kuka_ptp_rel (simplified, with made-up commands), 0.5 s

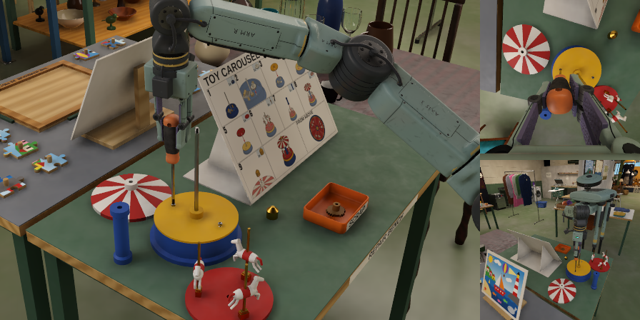R joints -3 120 -100 47 -63 104 118, 783 294 222, 2 -3 -100, -93 -38 -1, 31. Torso joints 619. Base. Camera -20 1034 835, 55 -65 -52, -74 -67 4

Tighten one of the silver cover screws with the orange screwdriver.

PTP_REL {A1 -2.07, A2 1.09, A3 -3.50, A4 -3.17, A5 2.75, A6 1.40, A7 33.72}
GRIP(22.7)
